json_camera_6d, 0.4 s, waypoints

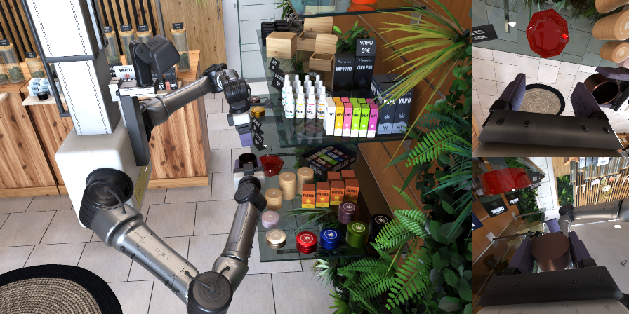R 40 27 1312, -2 -56 83, -100 6 2, 59. L 37 -71 1385, 23 84 49, 2 50 -86, 80. Camera 869, -6 -83 -56
{"right": {"position": [0.040, 0.027, 1.312], "rotation": [0.066, 0.826, 0.560, -0.998, 0.064, 0.022], "gripper": 0.059}, "left": {"position": [0.037, -0.071, 1.385], "rotation": [0.974, -0.205, -0.095, 0.021, 0.502, -0.864], "gripper": 0.080}}

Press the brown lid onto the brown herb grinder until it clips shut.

{"right": {"position": [0.040, 0.027, 1.312], "rotation": [0.066, 0.826, 0.559, -0.998, 0.065, 0.022], "gripper": 0.047}, "left": {"position": [0.045, -0.124, 1.522], "rotation": [0.964, -0.263, -0.047, 0.098, 0.514, -0.852], "gripper": 0.080}}
